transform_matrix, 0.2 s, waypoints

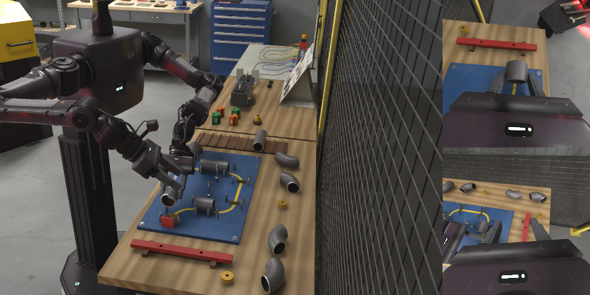R 556 -335 237, 66 38 -64, 50 -87 0, 63. L 464 -226 97, 18 -68 -71, -97 -26 -1, 48. Base. Camera 1081 -1144 818, -39 80 -45, 89 45 2
right matrix: 0.558 0.500 0.663 0.556 0.321 -0.866 0.384 -0.335 0.766 -0.002 -0.643 0.237; gripper: 0.063
left matrix: 0.179 -0.966 0.184 0.464 -0.688 -0.257 -0.679 -0.226 0.703 -0.005 -0.711 0.097; gripper: 0.048
base: 0.000 0.000 0.000

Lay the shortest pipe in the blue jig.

right matrix: 0.558 0.501 0.662 0.556 0.322 -0.866 0.383 -0.333 0.765 0.000 -0.644 0.238
left matrix: 0.179 -0.966 0.185 0.464 -0.684 -0.257 -0.683 -0.225 0.707 -0.004 -0.707 0.079; gripper: 0.038
